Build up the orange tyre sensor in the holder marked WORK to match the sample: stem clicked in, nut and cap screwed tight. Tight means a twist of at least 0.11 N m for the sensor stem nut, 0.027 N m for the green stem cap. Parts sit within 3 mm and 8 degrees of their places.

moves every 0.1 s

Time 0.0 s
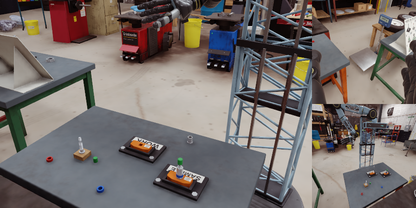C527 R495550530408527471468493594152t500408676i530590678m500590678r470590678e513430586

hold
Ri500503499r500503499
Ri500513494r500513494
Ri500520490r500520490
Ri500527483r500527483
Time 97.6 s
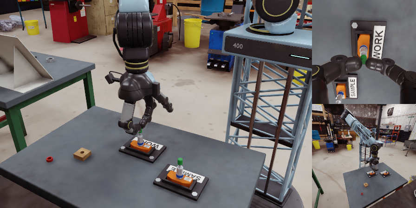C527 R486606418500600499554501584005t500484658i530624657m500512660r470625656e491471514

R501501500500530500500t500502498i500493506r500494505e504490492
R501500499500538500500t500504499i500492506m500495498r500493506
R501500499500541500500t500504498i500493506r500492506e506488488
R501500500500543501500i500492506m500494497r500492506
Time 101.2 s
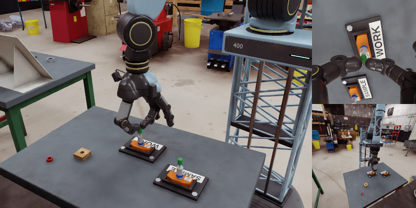C527 R487606419499600498575501566005t500484658i530594676m500512660r470594676e539436444

R500501500
R500501500501500500500
hold
hold
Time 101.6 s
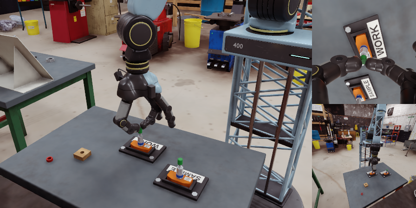C527 R487606419499600499577501564005t500484658i530594676m500512660r470594676e540436442

R500500501500498500500t500503498m500496498
R500500501500496500500t500501500m500499500e501500499
R500500501500495500500t500499500m500501500e502501497
R500500500500494500500e502501497
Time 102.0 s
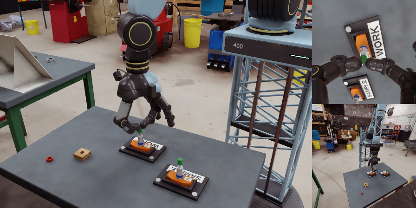C527 R487606419499600499574501568005t500484658i530594676m500513660r470594676e541436442

R500500500500487500500t500498500m500502500
R500500500500477500500t500498500m500502500
R499500500500461500500t500496500m500503500
R499500500500448500500t500497500i500514493m500503500r500515492
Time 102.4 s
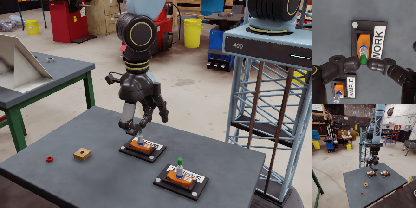C527 R487606419500600499539501592011t500481658i530595676m500515660r470595676e539436444

R498500501500441500500i500517491r500520489
R499500500500440500500i500517490r500523486e480500526
R499500499500440500500i500516489m500501500r500516489
R499500500500441500500i500513490r500510492
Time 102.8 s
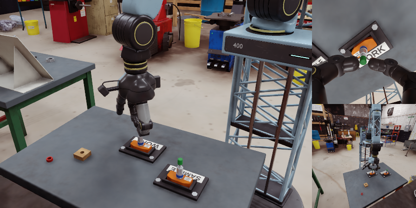C527 R486606419500600500455500589014t500480658i530617663m500517660r470621661e531436454

R500500499500441499500i500509492r500505495
R500500499500441499500i500505496r500503497
R500500499500440499500r500504496e481505526
R500500499500441500500i500501499r500503497
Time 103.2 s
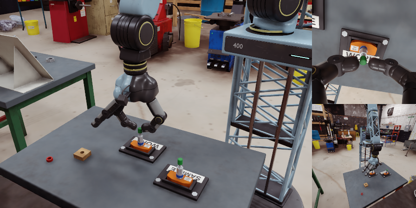C527 R486606418501600501403500523014t500480658i530625657m500517660r470621661e524437463

R500500500500442500500r500503497
R501500499500443499500i500500499
R501500499500443499500i500505496r500503497e481508526
R500500500500444499500i500505496r500503497
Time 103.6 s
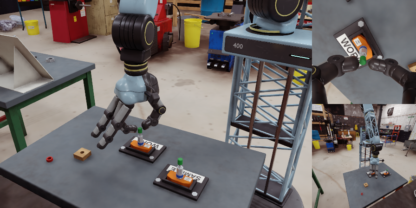C527 R486606418500600501417501443014t500480658i530622660m500517660r470619662e518440472

R500500500500445500500r500503497
R501500500500445500500i500502498r500506494
R502500500500446499500e484511524
R501500501500448499500
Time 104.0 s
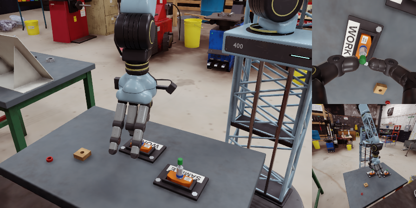C527 R487606418500600501482501402014t500480658i530625657m500517660r470618662e512443481

R501501500500449499500e483514524
R501500500500450500500
R501501501500450500500
R501500501500451500500e486514521
